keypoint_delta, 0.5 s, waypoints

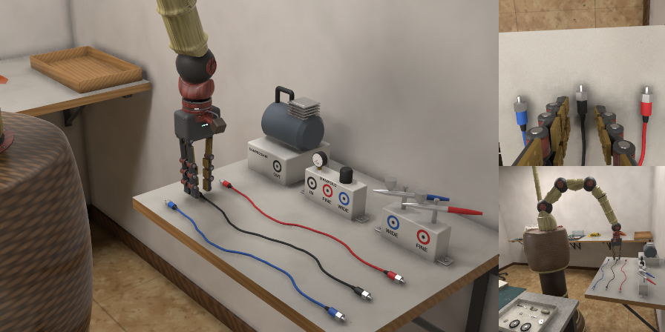R -111 653 1311, 0 100 -1, 77 1 64, 30. Base. Camera 686, 0 42 91, 100 0 0

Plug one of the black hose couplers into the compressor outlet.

R499516499501501503502500502 B500500500
